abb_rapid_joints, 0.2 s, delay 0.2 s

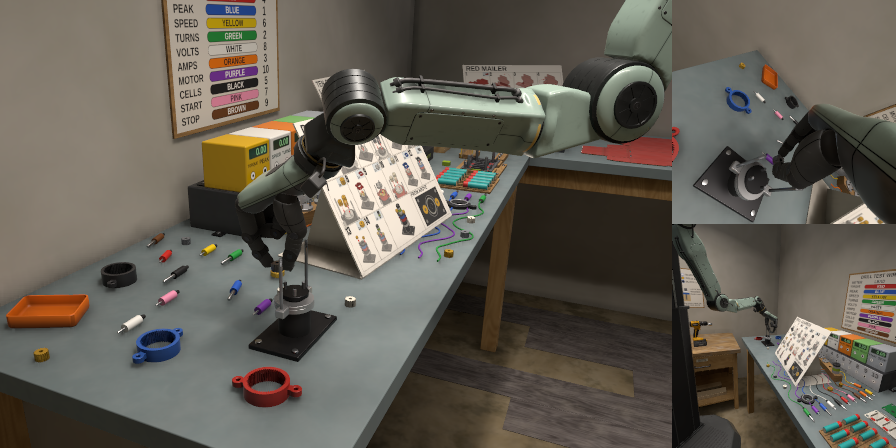R joints -81 20 76 -31 -72 35, 269 580 114, 15 -14 -98, 71 71 1, 2, tips 19 42 148, 21 74 151, 8 53 83, -13 49 74. Torso joints 819. Base. Camera -480 778 443, 88 -34 -34, -35 -94 1
MoveAbsJ [-80.9,20.1,75.7,-31.1,-71.8,35.3], vmax, fine, tool0;
g_MoveTo 2.1;
Set_thumb [19.5,41.9,148.5];
Set_index [21.3,73.6,150.5];
Set_middle [8.0,52.7,82.9];
Set_ring [-13.5,49.4,73.7];
Set_torso [819.4];
Set_base [0.0,0.0,0.0];

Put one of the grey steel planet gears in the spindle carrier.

MoveAbsJ [-82.6,18.9,77.8,-31.4,-73.6,36.2], vmax, fine, tool0;
g_MoveTo 0.0;
Set_thumb [19.6,46.2,147.3];
Set_index [21.8,69.1,149.4];
Set_middle [8.0,52.6,82.7];
